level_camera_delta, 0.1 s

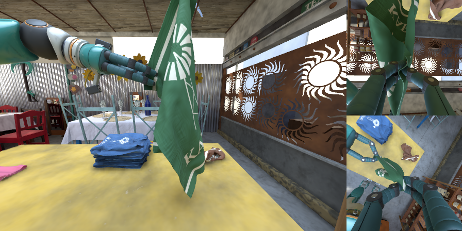R 43 -226 274, 16 94 31, 75 -32 58, 0, tips 0 -8 145, 12 4 147, -12 4 147. L -58 -43 297, 95 31 8, -8 -2 100, 0, tips 0 2 144, 12 -3 147, -12 -2 146. Base. Head 0 10. Camera 1099, 0 17 98, 100 0 0

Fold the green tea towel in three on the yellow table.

R504503501497511513500t500526485i500478488m500479488 L497495500501499504501t500477485i500520488m500520489 B500500500
